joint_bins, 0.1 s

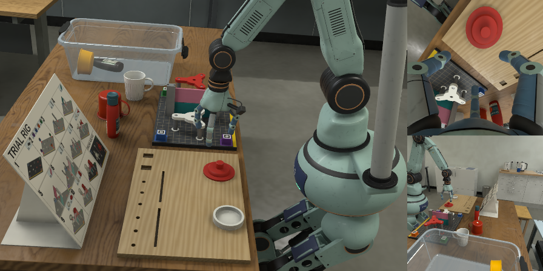R joints 0 6 132 -1 31 -17, 322 -1 120, 1 -1 -100, 95 30 0, 98, tips 0 -57 146, 49 28 147, -50 28 147. Torso joints 204. Base. Camera 416 1236 862, -5 -85 -52, -100 0 8

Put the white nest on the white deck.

114 129 130 123 125 141 176 128 128 128 128 128 128 128 128 128 128 128 128 128
